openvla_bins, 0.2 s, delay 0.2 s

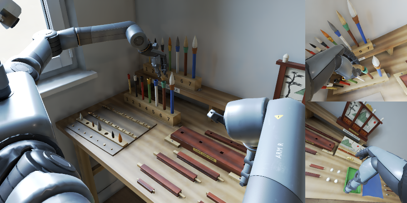R 260 164 597, 5 87 49, 87 -28 41, 96, tips 17 -13 122, 29 106 123, 6 107 125, -18 107 121. L 40 -133 1171, 17 90 40, -58 42 -70, 11, tips 17 -32 123, 25 -61 125, 6 -59 124, -14 -43 56. Base. Camera 711, -5 -87 -49

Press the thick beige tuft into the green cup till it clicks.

128 128 128 128 128 128 255 128 128 128 128 128 128 128 128 128 128 128 128 127 130 130 128 128 128 0 128 128 128 128 128 128 128 128 128 128 128 128 128 128 128
